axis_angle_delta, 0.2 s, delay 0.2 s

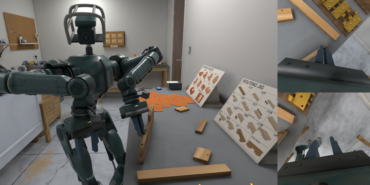R 469 -351 149, 0 -1 -100, -2 -100 1, 40. L 499 -124 125, 48 -14 -87, -28 -96 1, 6. Base. Camera 901 -623 472, -61 74 -27, 77 63 -2

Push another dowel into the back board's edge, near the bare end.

right position: 0.0 0.0 0.0
left position: -0.1 0.0 -0.7; gripper: 0.0
base: 0.0 0.0 0.0
